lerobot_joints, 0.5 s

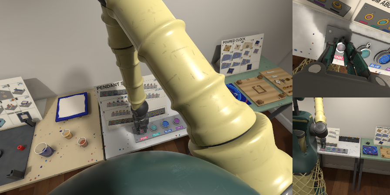R joints 122 -17 7 128 -23 7 40, 493 -98 865, -1 -1 -100, 2 -100 1, 27. Torso joints 797. Base. Head -16 51. Camera 123 -21 1639, 60 -17 -78, -28 -96 0
{"j1.pos": 122.1, "j2.pos": -17.5, "j3.pos": 6.8, "j4.pos": 127.8, "j5.pos": -22.6, "j6.pos": 7.4, "j7.pos": 39.9, "grip.pos": 24, "t1.pos": 796.7, "forward.pos": 0.0, "left.pos": 0.0, "turn_left.pos": 0.0, "pan.pos": -16.1, "tilt.pos": 51.1}

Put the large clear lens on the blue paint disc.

{"j1.pos": 124.4, "j2.pos": -16.6, "j3.pos": 7.7, "j4.pos": 128.9, "j5.pos": -22.7, "j6.pos": 6.1, "j7.pos": 39.7, "grip.pos": 24, "t1.pos": 796.9, "forward.pos": -0.1, "left.pos": 0.0, "turn_left.pos": 0.0, "pan.pos": -16.2, "tilt.pos": 51.1}
